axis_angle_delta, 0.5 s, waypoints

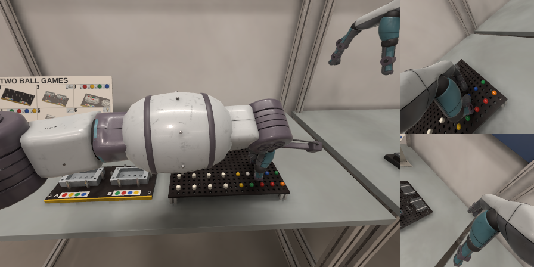R 602 -676 1138, 0 0 -100, 100 0 0, 119, tips 21 -14 152, 30 130 154, 6 130 155. L 591 -365 849, 1 -2 -100, -82 57 -2, 5, tips 24 -40 133, 27 -76 135, 9 -54 93. Base. Head -23 31. Camera 262 -35 1244, 79 -34 -52, -39 -92 0

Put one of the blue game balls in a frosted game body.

right position: 0.0 0.0 0.0; thumb: 0.0 0.0 0.0
left position: 0.0 0.1 -1.7; gripper: 0.5; thumb: 0.0 0.0 0.0; index: 0.0 0.0 0.0; middle: -0.1 0.0 0.0
